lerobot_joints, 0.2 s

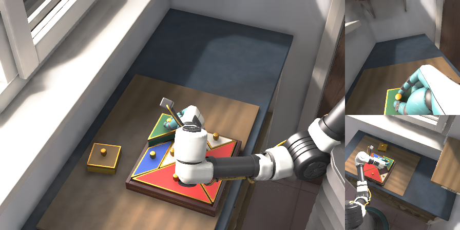R joints 25 -2 81 -61 -106 144, 469 -388 97, 41 -60 -68, -81 -58 2, 4, tips 16 32 124, 16 57 126, 7 45 63, -10 43 56, -22 42 51. Torso joints 332. Base. Camera 678 507 1084, -16 -67 -72, -97 23 0
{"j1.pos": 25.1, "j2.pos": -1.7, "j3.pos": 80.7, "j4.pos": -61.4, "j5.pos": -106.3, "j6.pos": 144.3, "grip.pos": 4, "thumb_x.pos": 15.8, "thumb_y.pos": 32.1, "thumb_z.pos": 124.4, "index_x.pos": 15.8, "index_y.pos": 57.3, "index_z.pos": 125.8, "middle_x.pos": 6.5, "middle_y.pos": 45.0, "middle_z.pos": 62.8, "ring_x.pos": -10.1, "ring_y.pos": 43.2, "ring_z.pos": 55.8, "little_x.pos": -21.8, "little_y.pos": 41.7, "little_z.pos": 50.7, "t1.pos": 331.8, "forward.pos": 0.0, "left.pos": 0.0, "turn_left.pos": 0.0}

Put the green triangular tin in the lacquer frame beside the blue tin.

{"j1.pos": 24.8, "j2.pos": -1.8, "j3.pos": 80.1, "j4.pos": -61.3, "j5.pos": -105.8, "j6.pos": 145.1, "grip.pos": 0, "thumb_x.pos": 17.7, "thumb_y.pos": 46.0, "thumb_z.pos": 120.4, "index_x.pos": 18.2, "index_y.pos": 43.8, "index_z.pos": 121.2, "middle_x.pos": 6.5, "middle_y.pos": 44.9, "middle_z.pos": 62.6, "ring_x.pos": -10.2, "ring_y.pos": 43.4, "ring_z.pos": 55.6, "little_x.pos": -21.4, "little_y.pos": 41.7, "little_z.pos": 50.7, "t1.pos": 331.8, "forward.pos": -0.3, "left.pos": 0.0, "turn_left.pos": 0.0}
